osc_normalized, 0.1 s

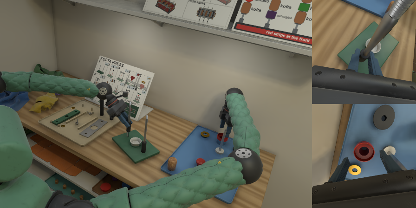R 797 -745 87, 0 0 -100, -98 -22 0, 76. L 686 -243 103, -16 -69 -70, -98 22 0, 21. Base. Camera -399 -463 843, 87 7 -48, 14 -98 11

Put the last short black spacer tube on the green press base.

[0.000, 0.000, 0.000, 0.000, 0.000, 0.000, -0.39, 0.000, 0.000, -0.062, 0.000, 0.000, 0.000, 0.73, 0.000, 0.000, 0.000]
